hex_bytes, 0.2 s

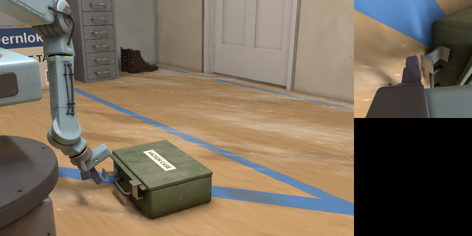R -255 529 1060, 40 89 21, 79 -45 41, 0. Camera 559, 0 30 95, 100 1 0

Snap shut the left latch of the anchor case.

81C8547DD800800800FEC
